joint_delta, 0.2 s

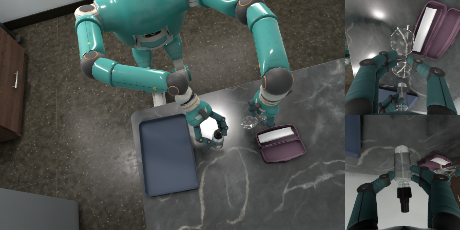R joints 139 29 -86 62 81 -54 -52, 722 141 110, 57 37 -74, -54 84 1, 32, tips 0 -24 145, 12 24 147, -12 26 147. L joints 143 57 -106 42 -63 95 24, 689 305 103, -2 -1 -100, 98 20 -2, 20, tips 0 18 145, 12 -19 146, -12 -18 146. Torso joints 238. Camera 980 51 893, -43 -4 -90, 21 97 -15

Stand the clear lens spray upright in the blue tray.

R498542512521512492473485t500512496i500490498m500488497 L508482497525526493635485t500494498i500506498m500506498
